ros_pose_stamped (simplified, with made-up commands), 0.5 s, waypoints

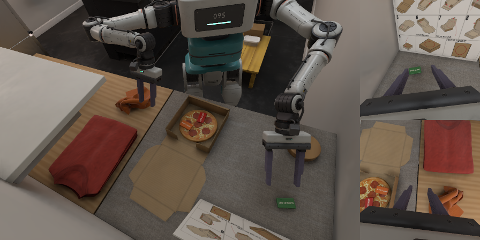R 383 -343 131, 28 -18 -94, -52 -86 1, 52. L 761 137 99, 70 -7 -71, -10 -99 0, 77. Base. Camera 961 -132 770, -58 -8 -81, 2 99 -11
right_pose: {position: {x: 0.3833, y: -0.3425, z: 0.1311}, orientation: {x: 0.949, y: -0.264, z: 0.164, w: 0.051}}
right_gripper: {position: 0.0519}
left_pose: {position: {x: 0.7613, y: 0.1370, z: 0.0988}, orientation: {x: 0.924, y: -0.046, z: 0.380, w: 0.020}}
left_gripper: {position: 0.0774}
base: {forward: 0.0000, left: 0.0000, turn_left: 0.000}

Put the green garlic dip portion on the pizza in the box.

right_pose: {position: {x: 0.3832, y: -0.3427, z: 0.1311}, orientation: {x: 0.949, y: -0.264, z: 0.164, w: 0.051}}
left_pose: {position: {x: 0.8019, y: 0.1642, z: 0.0509}, orientation: {x: 0.924, y: -0.028, z: 0.382, w: 0.012}}
